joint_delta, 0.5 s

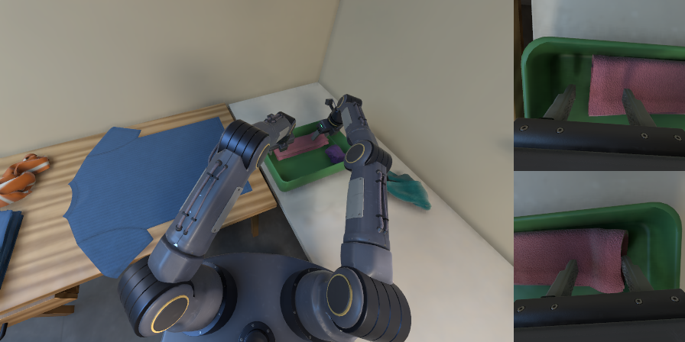R joints 11 81 9 15 -14 72 -36, 741 -266 42, 19 23 -95, 44 -89 -12, 61. L joints -36 78 -25 53 -1 45 53, 647 -64 42, 30 0 -95, 38 -92 12, 66. Torso joints 525. Base. Head 3 55. Camera 47 2 728, 57 3 -82, 5 -100 0

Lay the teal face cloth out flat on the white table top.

R500503500489500507497504 L499495500507500499498500 B500500500
